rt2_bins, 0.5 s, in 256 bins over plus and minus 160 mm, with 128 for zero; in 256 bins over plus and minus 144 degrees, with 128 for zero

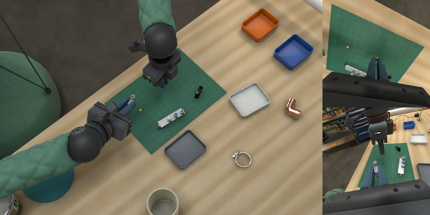R 829 -130 101, 13 88 -46, 99 -14 0, 11. L 880 -9 57, 0 0 -100, 30 95 0, 6. Camera 1171 -610 1201, -21 41 -89, 92 38 -4

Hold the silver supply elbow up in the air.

0 132 105 143 128 128 134 255 128 128 128 128 128 128 255
